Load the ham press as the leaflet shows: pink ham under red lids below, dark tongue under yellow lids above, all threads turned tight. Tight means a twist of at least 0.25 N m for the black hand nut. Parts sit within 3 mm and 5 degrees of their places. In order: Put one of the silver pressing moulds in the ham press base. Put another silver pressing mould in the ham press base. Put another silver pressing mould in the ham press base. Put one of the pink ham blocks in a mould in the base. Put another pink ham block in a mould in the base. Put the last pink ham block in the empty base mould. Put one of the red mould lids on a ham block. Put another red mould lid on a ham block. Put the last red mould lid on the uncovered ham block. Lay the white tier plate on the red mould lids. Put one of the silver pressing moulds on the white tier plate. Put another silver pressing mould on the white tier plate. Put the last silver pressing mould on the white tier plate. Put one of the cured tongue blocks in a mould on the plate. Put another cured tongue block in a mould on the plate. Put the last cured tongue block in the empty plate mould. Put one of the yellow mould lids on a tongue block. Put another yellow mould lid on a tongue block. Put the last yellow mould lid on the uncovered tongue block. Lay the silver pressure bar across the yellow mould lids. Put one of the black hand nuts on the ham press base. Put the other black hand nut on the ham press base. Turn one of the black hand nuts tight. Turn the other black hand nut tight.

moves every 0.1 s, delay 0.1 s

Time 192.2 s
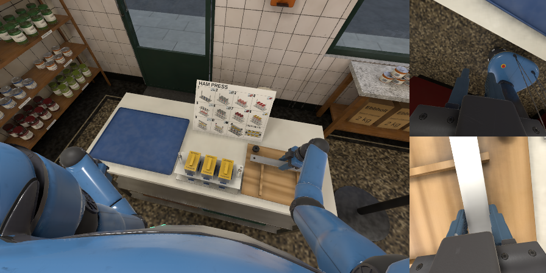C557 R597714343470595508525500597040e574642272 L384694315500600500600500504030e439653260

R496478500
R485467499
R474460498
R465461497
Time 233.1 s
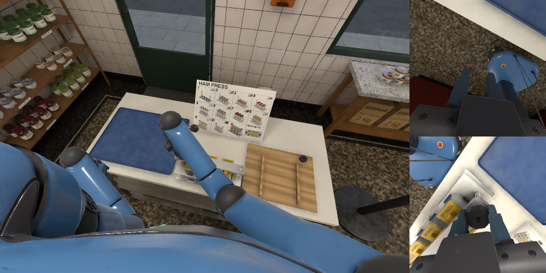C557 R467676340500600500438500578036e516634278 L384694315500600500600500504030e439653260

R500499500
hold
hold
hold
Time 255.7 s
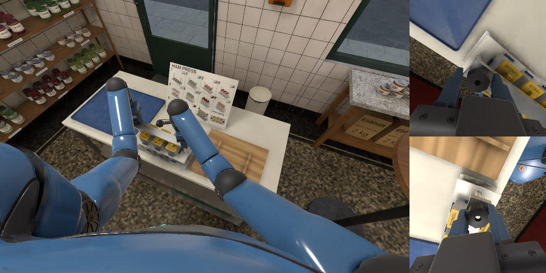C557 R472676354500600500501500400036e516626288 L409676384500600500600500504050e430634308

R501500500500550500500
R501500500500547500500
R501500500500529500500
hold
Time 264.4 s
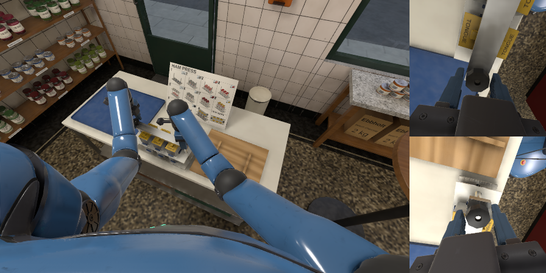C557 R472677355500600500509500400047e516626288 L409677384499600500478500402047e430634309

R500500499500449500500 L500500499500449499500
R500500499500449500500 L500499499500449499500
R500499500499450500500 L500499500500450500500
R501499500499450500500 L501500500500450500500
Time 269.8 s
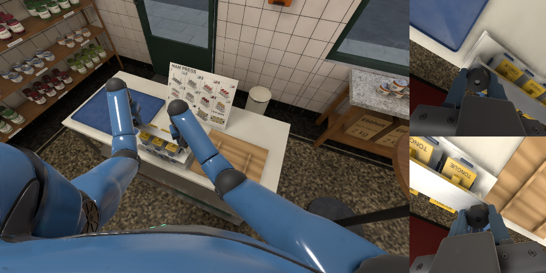C557 R472677354500600500595500531036e516626288 L409677384500600501600500501036e430634308

R500499500500550499500 L500500500500550501500
R500499500500550500500 L500500500500550501500
R500499500500551500500 L500500500500551501500
R500499500500551500500 L500500500500551501500
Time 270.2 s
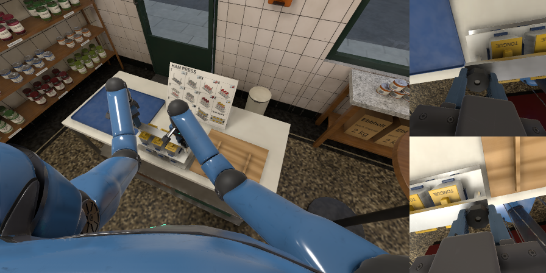C557 R472677355500600500584500446036e516626288 L409677384501600500564500423036e430634309

R500499500500551500500 L500500500500551501500
R500499500500551500500 L500500500501551501500
R500499500500551500500 L500500500501551501500
R500499500500551500500 L500500500500551501500
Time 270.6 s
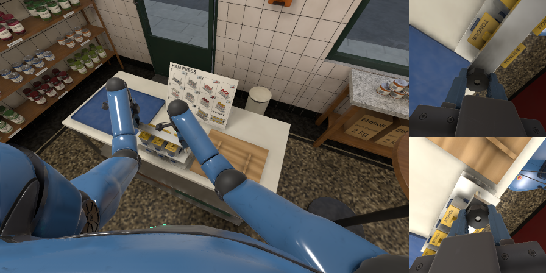C557 R472677355500600500521500402036e516626288 L409677384500600500491500400036e430634309

R500499500500551500500 L500500500500550501500
R500499500500551500500 L500500500501550501500
R500499500500547500511 L500500500500548501511
R500499500500529500500 L500500500500529500500
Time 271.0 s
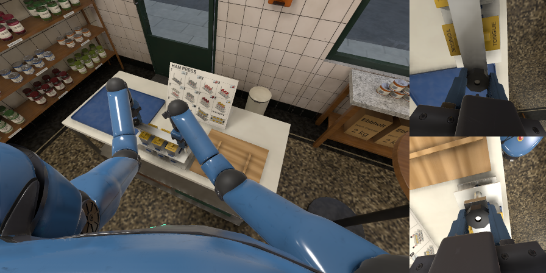C557 R472677355500600500446500416036e516626288 L409677384500600500424500435036e430634308

L500500500500510500500
hold
hold
R500500500
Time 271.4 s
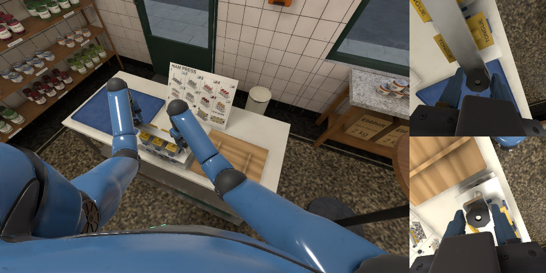C557 R472677355500600500433500426047e516626288 L409677384500600500414500450047e430634309

R500500500500497500500 L500499500501496500500
R500500499500479500500 L500499500501478500500
R500500499500459500500 L500500499500459500500
R500500500500450500500 L500500499500451500500
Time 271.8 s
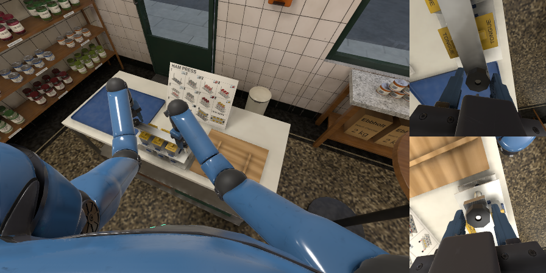C557 R472677355500600500444500417047e516626288 L409677384500600501422500437047e430634308

R500499500500449500500 L500500500500449500500
R501499500499449500500 L500500500500449500500
R501500499499449500500 L500499500500449500500
R500500500500450500500 L500499499500449500500
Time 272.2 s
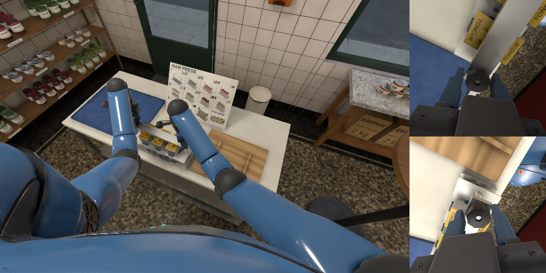C557 R472677355500600500519500402047e516626288 L409677384499600500488500401047e430634308

R500500500500450500500 L500499499501449500500
R500499499500449500500 L500500500501450500500
R500499499500449500500 L500500500500450500500
R500500500500449500500 L500499500500449500500
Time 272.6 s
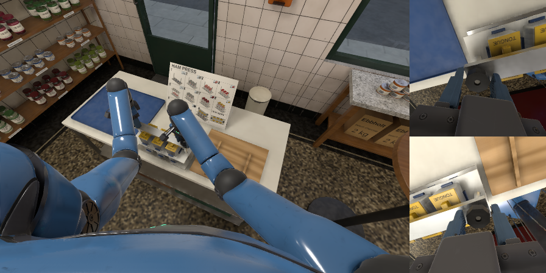C557 R472677355500600500583500444047e516626288 L409677384499600501562501421047e430634308

R500500500500450500500 L500500500500449499500
R500500500500450500500 L500500500501450499500
R500500500500449500500 L500499499501449500500
R500499499500449500500 L501499499500449500500
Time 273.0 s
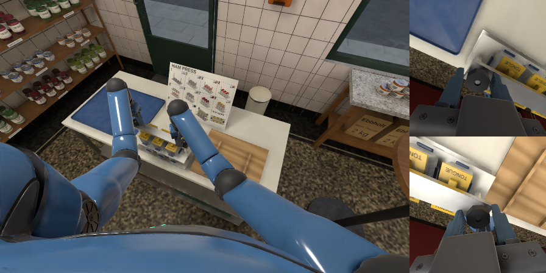C557 R472677355500600500598500518047e516626288 L409677384500600501599500488047e430634308

R500499499500449500500 L501500500500450500500
R500500500500449500500 L500500500500449500500
R500500500500450500500 L500500500500449500500
R500500500500450500500 L500499500501450500500
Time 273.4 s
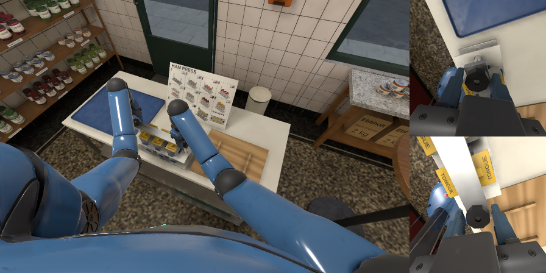C557 R472677355500600500548500588047e516626288 L409677384499600500572500569047e430634308

R500500500500449500500 L500499500501449500500
R500499500500449500500 L500500499500449499500
R501499499500449500500 L500500499500450499500
R501500499500449500500 L500499500501449500500
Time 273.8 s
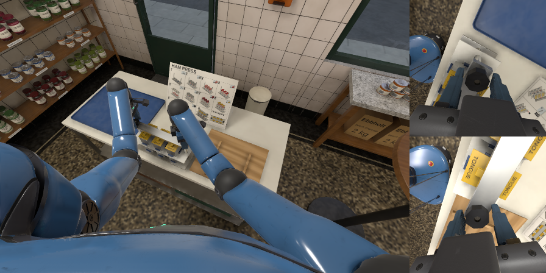C557 R472677355500600500472500596047e516626288 L409677384500600500502500600047e430634309

R500500500500450500500 L500499500501449500500
R500499500500450500500 L500500500500450500500
R500499500500449500500 L500500500500450500500
R500500500500449500500 L500500500501449500500
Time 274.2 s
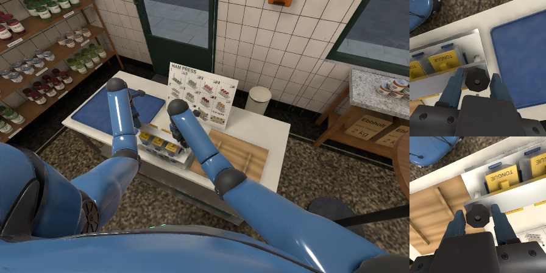C557 R472677355500600499412500548047e516626288 L409677384500600500431500572047e430634308

R500500500501453500500 L500500499501453500500
R500499500501471500500 L500499499500471500500
L500499499500490500500
R500500499500499500500
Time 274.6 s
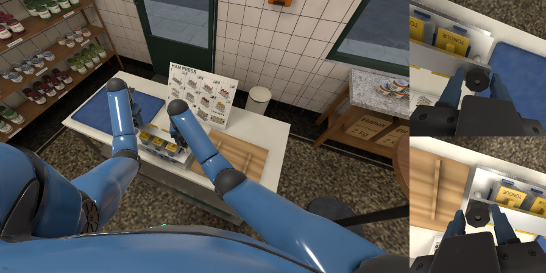C557 R472677355500600500400500495047e516626288 L409677384499600501403499525047e430634308

R500500499500500500478 L500500500500500500478
R500500500
hold
hold
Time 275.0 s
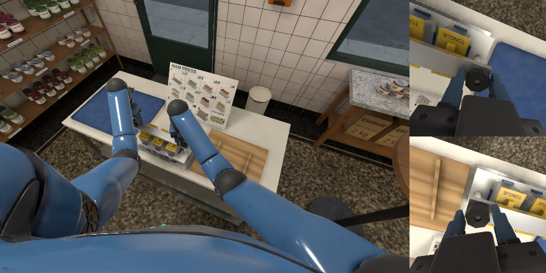C557 R472677355500600500400500495047e516626288 L409677384499600501403499524037e430634308

hold
hold
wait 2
R500500499500522500500 L500500500500522500500
R500500499500544500500 L500500500500544500500
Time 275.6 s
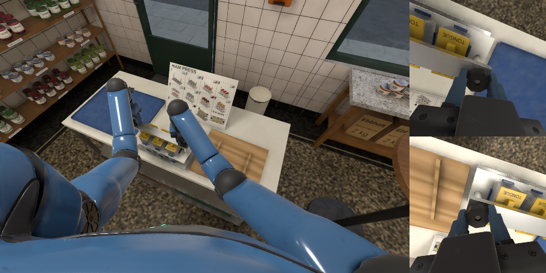C557 R472677355500600500400500495036e516626288 L409677384499600501403499524036e430634308

R500500500500550500500 L500500500500551500500
R500500500500550500500 L500500500499551500500
R499500500500551500500 L500500500499550501500
R499500500500551500500 L500500500499551501500
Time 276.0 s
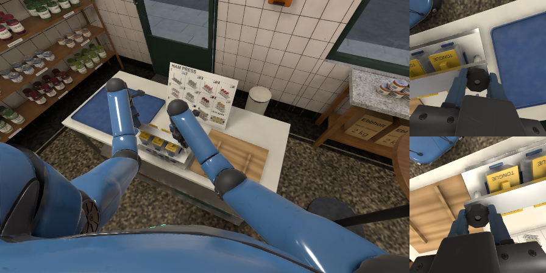C557 R472677355500600500421500562036e516626288 L409677384500600501444499583036e430634308

R499500500500551500500 L500500500499551501500
R499500500500551500500 L500500500499551501500
R499500500500550500500 L500500500499551501500
R499500500500550500500 L500500500499551501500
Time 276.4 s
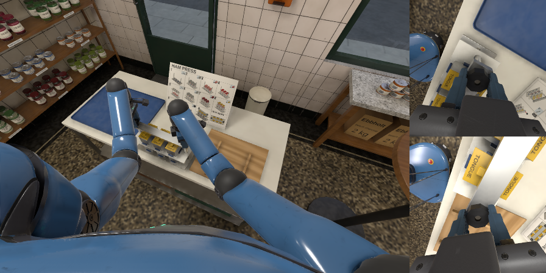C557 R472677355500600500489500599036e516626288 L409677384500600501519499598036e430634308

R499500500500551500500 L500500500499551501500
R499500501500551500500 L500500500499551501500
R499500501500551500500 L500500500499550501500
R499500501500551500500 L500500500500550501500
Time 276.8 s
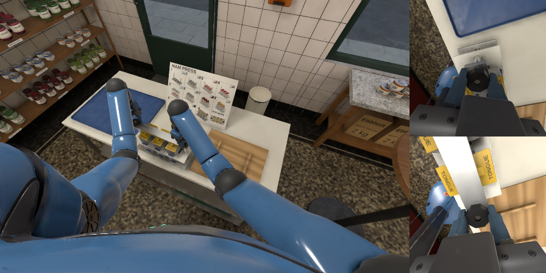C557 R472677355500600500562500578036e516626288 L409677384500600501583499556036e430634309

R499500501500551500500 L500500500500551501500
R499500501500550500500 L500500500500551502500
R500500501500550500500 L500500500500551502500
R500500501500551500500 L500500500500551501500
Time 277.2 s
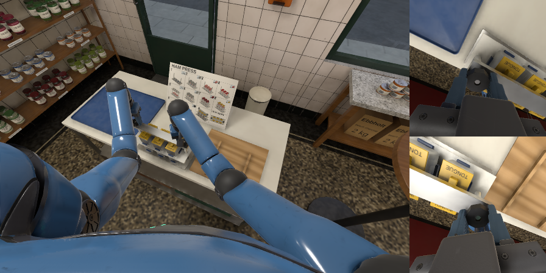C557 R472677354500600500599500512036e516626288 L409677384501600500598499481036e430634309

R500500501500551499500 L500500500500551501500
R500500501500551499500 L500500500500551501500
R500500501500551499500 L500500500500550501500
R500500501500551499500 L500500500501551501500
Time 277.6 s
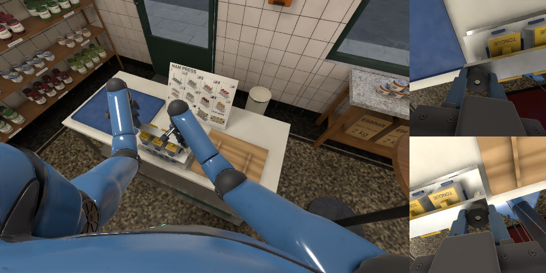C557 R472677354500600500579500438036e516626288 L409677384501600500556500417036e430634309

R501500501500551499500 L500500500501551501500
R501500501500550500500 L500500500501550501500
R501500501500551500500 L500500500501551501500
R501500501500551500500 L500500500501551501500
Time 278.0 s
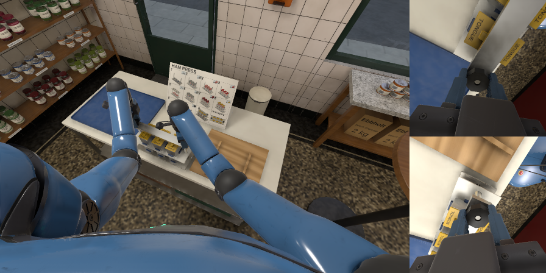C557 R472677355500600500521500402036e516626288 L409677384500600500491500400036e430634309

R501500500500551500500 L500500500501551501500
R501500500499547500511 L500500500500547500511
R501500500499529500500 L500500500500529500500
R501500500500510500500
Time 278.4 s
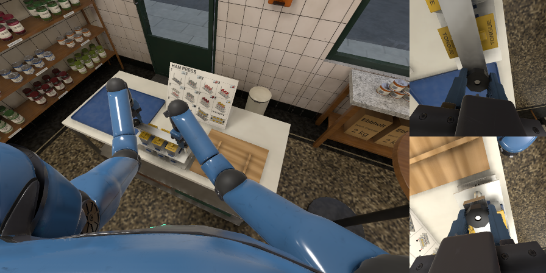C557 R472677355500600500440500420036e516626288 L409677384500600500418500442036e430634309

hold
hold
hold
R500499499500496500500 L500499499500497500500
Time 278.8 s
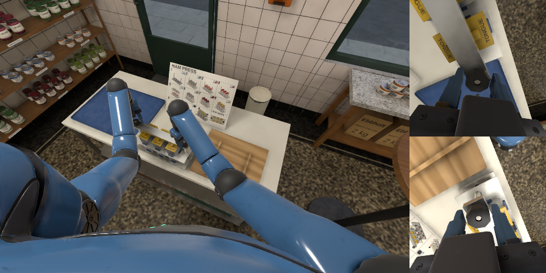C557 R472677355500600500433500426047e516626288 L409677384500600500414500449047e430634308

R499499499500478500500 L500499499501482500500
R499500500500459500500 L500500500501465500500
R500500500500451500500 L500500500500458500500
R500499500500449500500 L500499500500457500500
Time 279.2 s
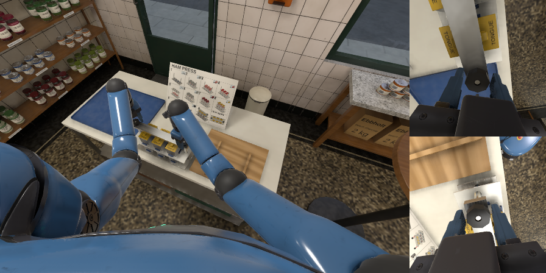C557 R472677355500600500461500408047e516626288 L409677384500600501431500427047e430634308

R500499500500449500500 L501499500500457500500
R500500500500449500500 L501500500500456500500
R500500499500449500500 L500500500500456500500
R500499499500450500500 L500500499500457500500
